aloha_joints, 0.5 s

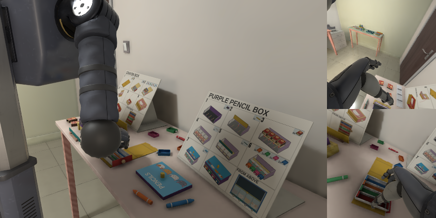R joints -32 22 -38 122 -39 -64 89, 269 -126 48, 14 22 -97, 86 -51 1, 51, tips 15 0 126, 15 88 125, 6 44 74, -9 40 66, -21 39 59. L joints 114 39 -124 143 -121 115 31, 439 258 398, 74 7 -67, 9 -100 0, 96, tips 15 12 123, 21 -106 124, 4 -106 125, -13 -107 122, -28 -104 102. Torso joints 814. Base. Camera -479 -678 506, 87 39 -29, 41 -91 0
[1.991, 0.679, -2.161, 2.494, -2.110, 2.011, 0.544, 1.00, 0.015, 0.012, 0.123, 0.021, -0.106, 0.124, 0.004, -0.106, 0.125, -0.013, -0.107, 0.122, -0.028, -0.104, 0.102, -0.550, 0.385, -0.656, 2.132, -0.688, -1.114, 1.548, 0.53, 0.015, 0.000, 0.126, 0.015, 0.088, 0.125, 0.006, 0.044, 0.074, -0.009, 0.040, 0.066, -0.021, 0.039, 0.059, 0.814, 0.000, 0.000, 0.000]

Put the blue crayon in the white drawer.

[1.991, 0.679, -2.161, 2.493, -2.110, 2.010, 0.543, 1.00, 0.015, 0.012, 0.123, 0.021, -0.106, 0.124, 0.004, -0.106, 0.125, -0.013, -0.107, 0.122, -0.028, -0.104, 0.102, -0.795, 0.340, -0.499, 2.300, -0.878, -1.264, 1.865, 0.28, 0.015, 0.016, 0.124, 0.015, 0.071, 0.125, 0.006, 0.044, 0.074, -0.010, 0.040, 0.065, -0.021, 0.039, 0.058, 0.814, 0.000, 0.000, 0.000]
